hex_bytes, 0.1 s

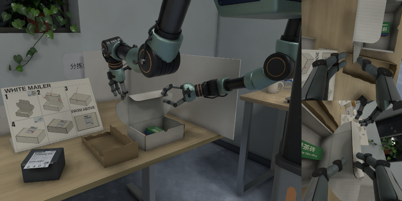R 69 291 1113, -95 23 21, -18 -95 24, 19, tips 0 -20 145, 12 19 147, -12 14 145. L -142 260 1043, 3 91 41, 62 30 -72, 24, tips 0 21 145, 12 -20 147, -12 -20 147. Base. Camera 495, 0 27 96, 100 1 0

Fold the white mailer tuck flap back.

88185976688F7FC86CD7480080080080080080080080F807800800800800800800D03800800800800800800800800800800800800
